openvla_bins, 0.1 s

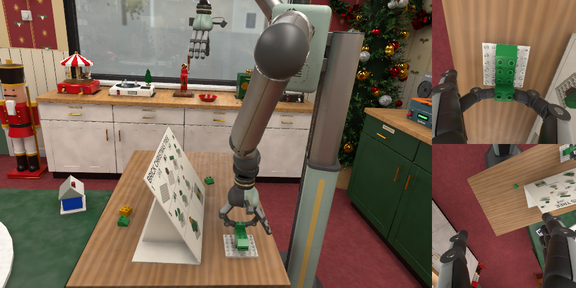R -55 -368 1201, -6 93 36, -24 34 -91, 126, tips 0 -75 145, 23 74 147, 0 74 147, -23 74 147. L 74 255 917, -5 93 37, -100 -3 -7, 25, tips 0 23 128, 23 -86 142, 0 -20 130, -23 -87 142. Base. Camera 621, 6 -93 -36

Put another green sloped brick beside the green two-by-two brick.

128 128 128 128 128 128 255 128 128 128 128 128 128 128 128 128 128 128 128 128 130 128 128 128 128 22 128 128 128 128 128 128 128 128 128 128 128 128 128 128 128
